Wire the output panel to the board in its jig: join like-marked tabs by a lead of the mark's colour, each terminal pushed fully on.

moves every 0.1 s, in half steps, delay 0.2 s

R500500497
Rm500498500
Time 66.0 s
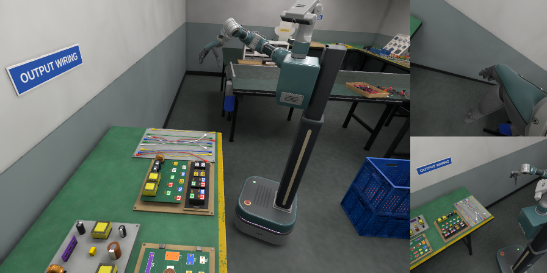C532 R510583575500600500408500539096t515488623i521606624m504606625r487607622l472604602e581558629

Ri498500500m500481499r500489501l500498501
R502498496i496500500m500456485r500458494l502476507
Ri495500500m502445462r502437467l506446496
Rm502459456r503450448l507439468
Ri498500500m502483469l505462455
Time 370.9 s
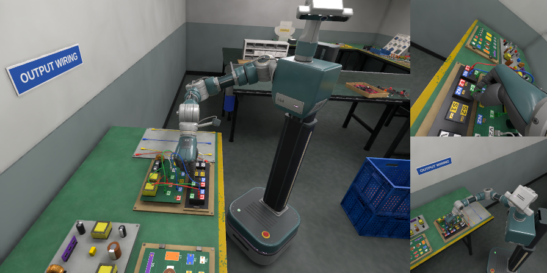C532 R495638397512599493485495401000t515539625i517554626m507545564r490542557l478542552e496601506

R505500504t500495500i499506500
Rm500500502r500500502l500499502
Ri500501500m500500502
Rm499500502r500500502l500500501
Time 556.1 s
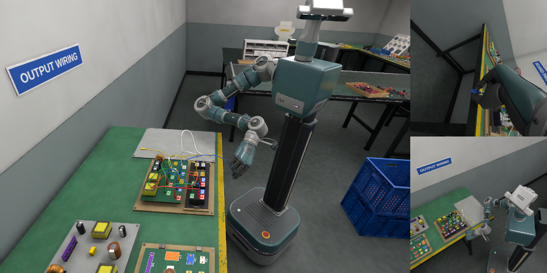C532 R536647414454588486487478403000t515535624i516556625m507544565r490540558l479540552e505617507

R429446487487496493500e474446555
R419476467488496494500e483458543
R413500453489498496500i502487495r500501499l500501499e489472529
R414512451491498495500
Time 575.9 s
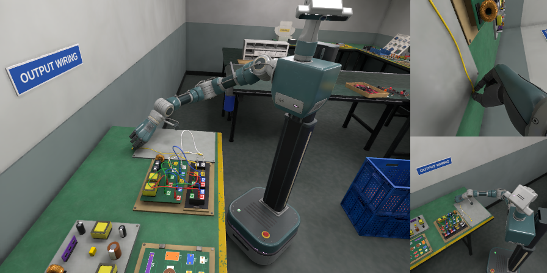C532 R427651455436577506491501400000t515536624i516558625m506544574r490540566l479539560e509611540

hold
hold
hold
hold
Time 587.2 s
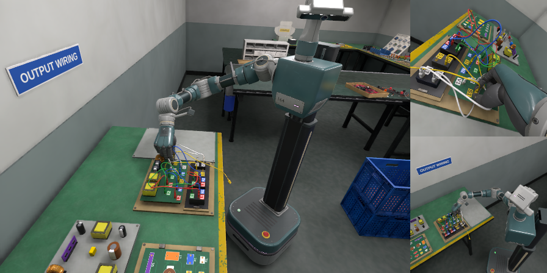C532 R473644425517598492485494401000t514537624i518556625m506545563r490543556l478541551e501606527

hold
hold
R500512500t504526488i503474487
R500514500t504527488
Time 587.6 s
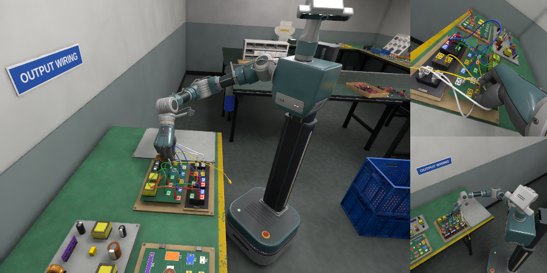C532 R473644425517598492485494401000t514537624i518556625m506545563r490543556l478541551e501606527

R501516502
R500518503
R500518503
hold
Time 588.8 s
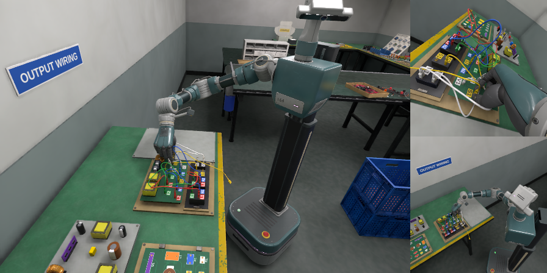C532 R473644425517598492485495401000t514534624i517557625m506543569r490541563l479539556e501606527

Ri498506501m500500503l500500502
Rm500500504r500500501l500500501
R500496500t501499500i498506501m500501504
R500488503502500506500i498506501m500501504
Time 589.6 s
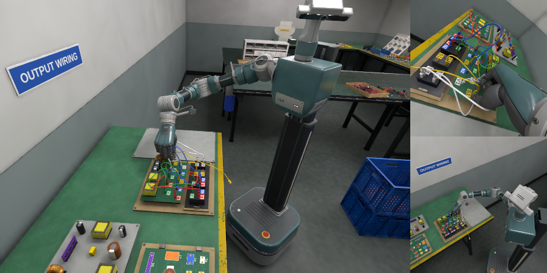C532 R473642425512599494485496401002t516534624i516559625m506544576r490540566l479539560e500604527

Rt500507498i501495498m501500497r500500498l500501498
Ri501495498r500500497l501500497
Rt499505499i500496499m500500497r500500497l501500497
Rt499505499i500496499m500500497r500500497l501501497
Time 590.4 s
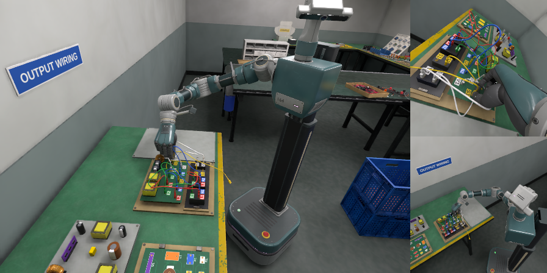C532 R473641425512599494485495401000t516539623i516555624m506544570r490540561l479539555e500604528

Rm500500497r500501497l500501498
Rm500500497l500501498
Ri501494498m500500497
R502498499m500500497r500501499l500501499
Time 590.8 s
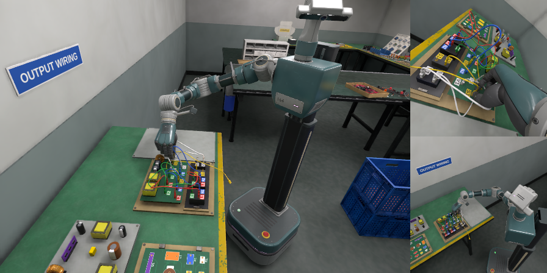C532 R473641426511599493485495401000t516539623i516555624m506544567r490541557l479540552e501604528

R499498498
R499500498m500501498r499501499
R500502500
R500504500
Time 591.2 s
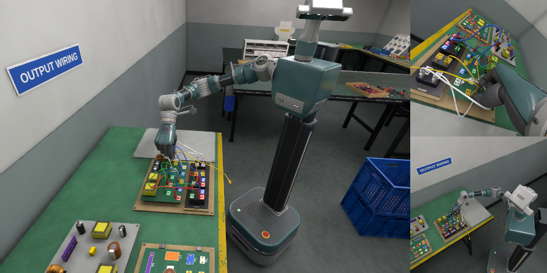C532 R473641425511599493485495401000t516539623i517555624m507545564r490542557l478541551e500604528

R500508500
R501510502
R501514502e500498503
R501518502
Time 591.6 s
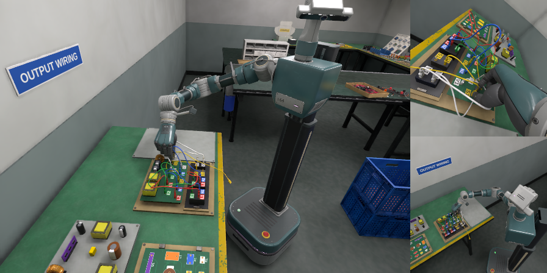C532 R473642425511599492485494401000t516539623i517555624m507545563r490542556l478541551e501605528

R501520502
R502524503
R502526503
R502524503
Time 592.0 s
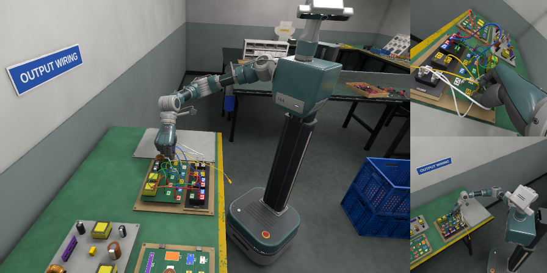C532 R473643425511599492485494401000t516540623i517555624m507545563r490542556l478541551e500604528

hold
hold
hold
R503508500t500505498r500501500
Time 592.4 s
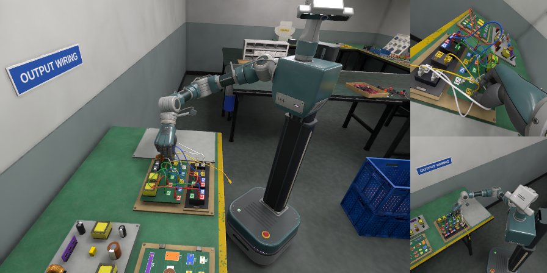C532 R473643425511599492485493401000t516540623i517555624m507545563r490542556l478541551e501604528

R504496499t500501500i500498500m500498503r500500503l501499503
R503494498t499496501i499503501m500499508r500498508
R503496500t500494501i499505501m500499509r500499505l501498507
Rt499494501
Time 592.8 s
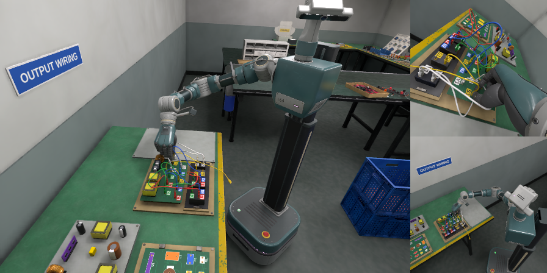C532 R473643425511599493485495401000t516538624i517556624m507544566r490541560l479541553e500604528

R502496503i499506501m500499503r500500502
Rt499496501m499500503l500500502
Ri498506501r500500502
Rr500500502
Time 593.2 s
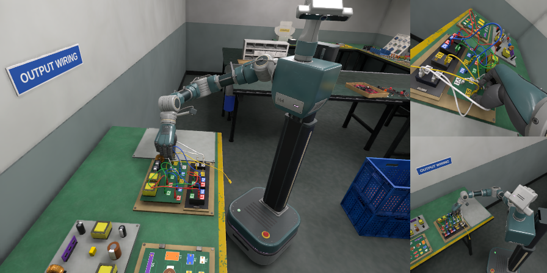C532 R473642426511599493485495401002t515533625i516558625m506543574r490541564l479539559e500604528

Ri498507502m500501502
R503496500
R510482500
R519462498t500499499
R536438497i499505501
R549422498m500499500
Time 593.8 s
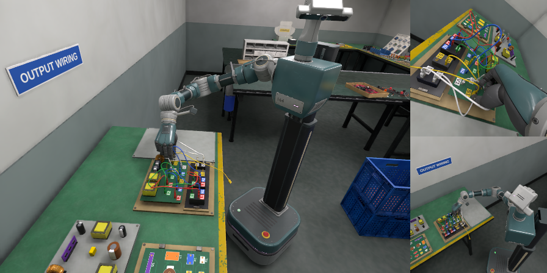C532 R474640426511599493485495401004t515533625i515560626m506544575r490541566l478539560e500603529

R552406495t499499500m500499499
R552400495i499502500
R563406499501498504500i500498499
R578424506503496510500t500501500i500497499m500500499
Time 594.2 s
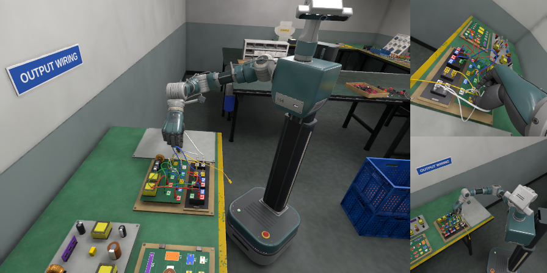C532 R483622425511599493484494401007t515532624i515564627m506544575r490541566l479539560e498597529

R596458517506492518500i500497499
R610494524510490523500
R615518527510490525500i500499500
R611530526508490524500e499504496
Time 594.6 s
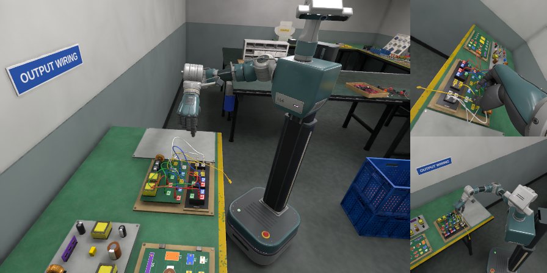C532 R500610427501600496489496401004t515533624i515561625m506544575r490541566l479539560e496593529

R597552518506492518500
R583574509505496509500
R571588503502498503500
R563594499
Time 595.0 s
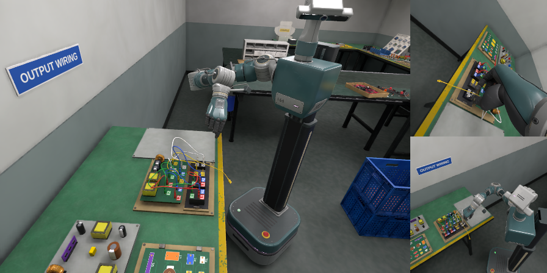C532 R521619432485599501495500400004t515533624i516560626m506544574r490541566l479539560e497598527

R560598499
R556592497
R536556497
R513520500
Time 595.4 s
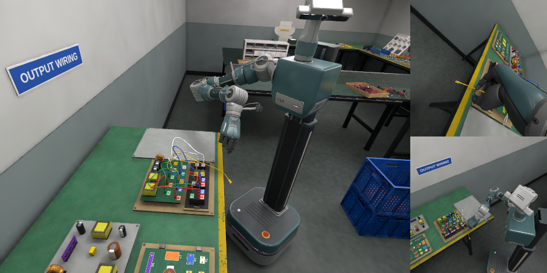C532 R534639432485599502495501400004t515533624i516560626m506544574r490541566l479539560e503611525

R503502500
hold
R503500498501502502500t501497500i500504500
R503508485506510508500
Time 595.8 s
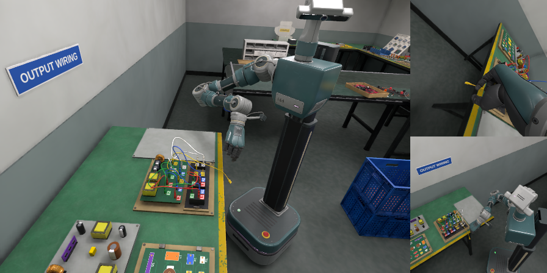C532 R537644432484599502495501400004t515533624i516560626m506544574r490541566l479539560e504613525

R505518474512520516500t500497500
R506522468515526519500
R506524468516528521500
R507524469514526522500
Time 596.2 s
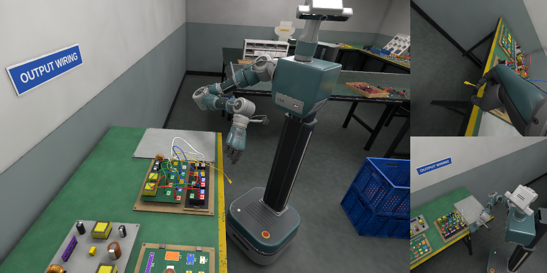C532 R537647429478597509485506401009t515530624i516563626m506544574r490541566l479539560e506619512

R507522469514526522500
R506522468516526521500
R507524467515526519500e522502414
R510524467515526519500e494456401
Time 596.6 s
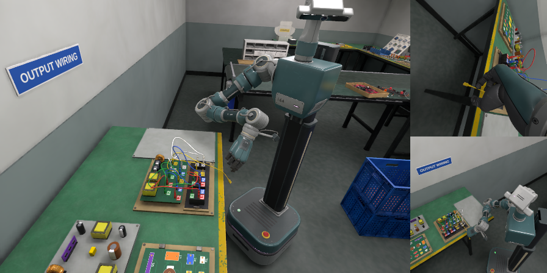C532 R537652423467591525464513407009t515529624i516564626m506544574r490541566l479539560e512624493

R507524469515524519500e469398382
R497528477515524519500e478398396
R492530486512522516500e497430424
R493530501506512508500e497462464
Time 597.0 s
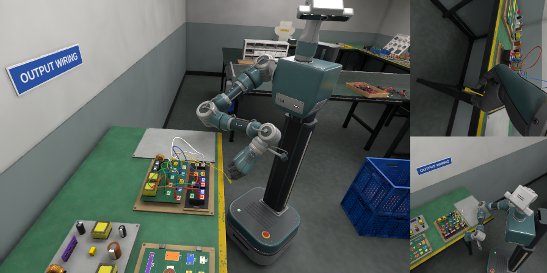C532 R538656417461582541446516417009t515529624i516564626m506544574r490541566l479539560e509609471

R491526512e493484498
R493516513
hold
R503500500500500500500
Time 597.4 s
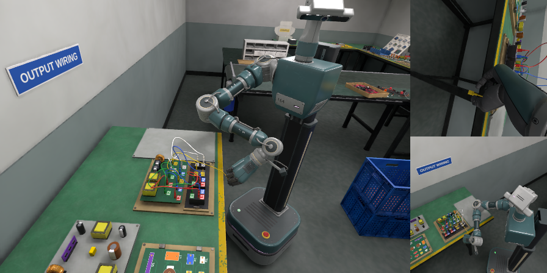C532 R535662417460578548439516423009t515529624i516564626m506544574r490541566l479539560e509604467

hold
hold
R500506503501502502500
R498512507501502504500
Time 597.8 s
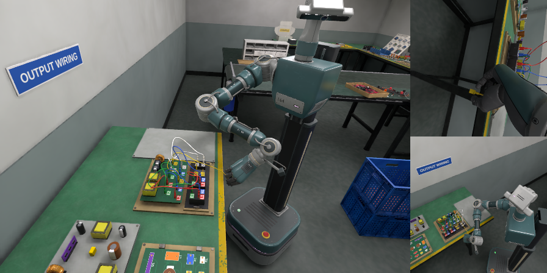C532 R535663418460578548439516423009t515529624i516564626m506544574r490541566l479539560e509605467

R499510506
R501504502
hold
hold
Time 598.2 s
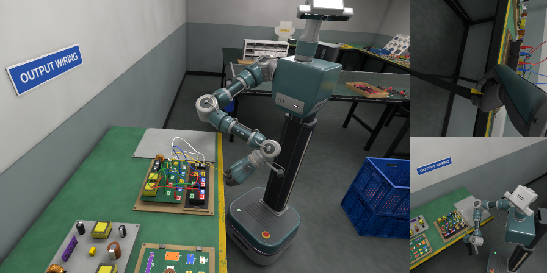C532 R535664419459577548438515423009t515529624i516564626m506544574r490541566l479539560e509605468

R501502502t500502500i500497500
R500502503t500504500i500495500
Rt500504500i500495500
Rt500504500i500494500
Rt500503500i501494500
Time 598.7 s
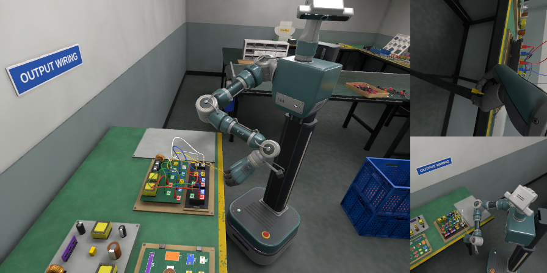C532 R534665419459577548438515423005t515532624i516560626m506544574r490541566l479539560e509606468

Rt500503500i501494500
Rt500502499i500496498
Rt501507498i501493497m500500498r500500498l500500498
Rt501510497i501491496m500500497r500500497l501500497
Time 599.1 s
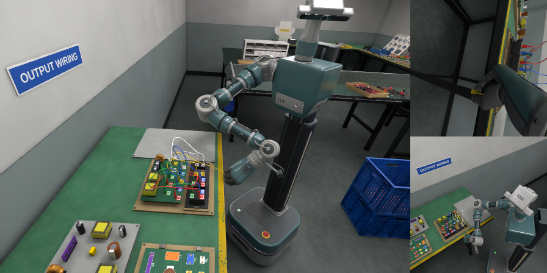C532 R534665419459577548438515423001t515534625i516556627m506544574r490541566l479539560e509606468

Rm500500497
R503496500500498500500t501512496i502489496m500500497r500500497l501501497
R511474501494486502500t501513496i502488496m500500497r500500497
R518450504490474503500t502513496m500500497l500500498
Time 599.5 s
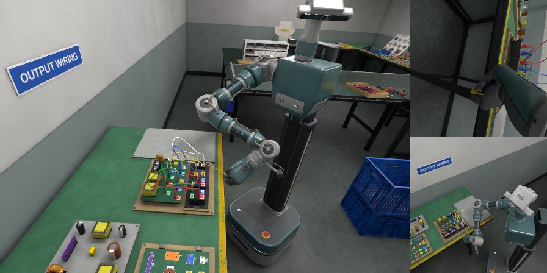C532 R534665419459577548438515423000t515534624i516555625m506544571r490541563l479539557e509605468

R518434504487468503500i502487495m500500497r500501497l500500498
R510428500485466504500m500500497l500500498e469446512
R491422492485466504500m500500497r500501497l500501498e464436523
R469416483488468504500e458424537
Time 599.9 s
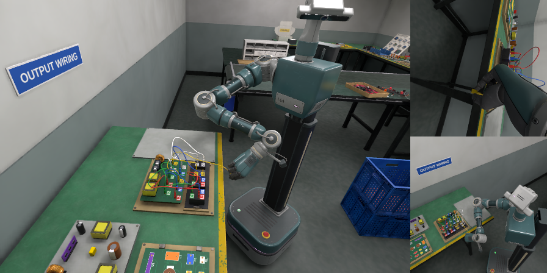C532 R537654419450580533454508412000t515535624i516555626m506544568r490541559l479540554e504597470

R447422478488470504500t501512496m500500497r500501498l500501498
R432436477487472503500
R417468481488474501500
R406496487490476503500t501513496i502488496m500501499r500501499
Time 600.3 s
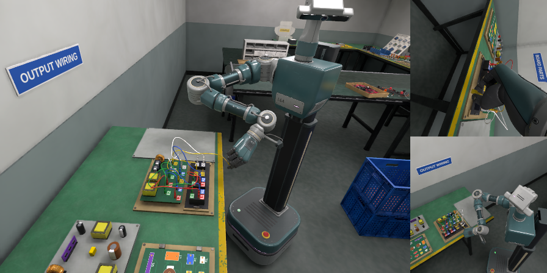C532 R528638414442580512476497403000t515535624i516555625m506544564r490542557l478541552e495582482

R408512493494484502500e483480589
R421514496496490501500e492482565
R443512498e497492542
R463508501
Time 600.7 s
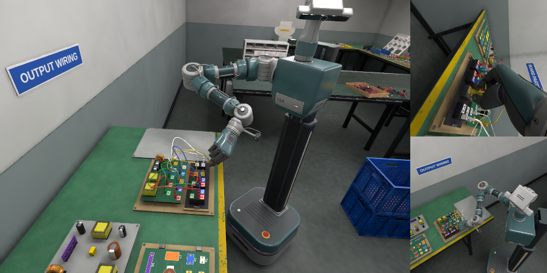C532 R508636411440580499490491401000t515535624i516555626m506545563r490543556l478541551e490577500

R483504501
hold
hold
hold
